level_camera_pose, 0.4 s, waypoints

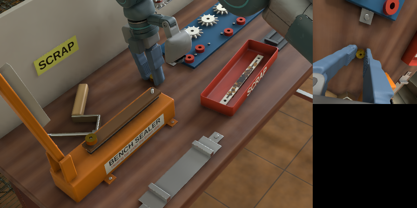R -56 727 846, 15 98 -13, 73 -20 -65, 22. Base. Camera 740, -6 69 72, 100 8 0
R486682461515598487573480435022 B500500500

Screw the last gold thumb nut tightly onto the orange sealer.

R486680461515598486573480435015
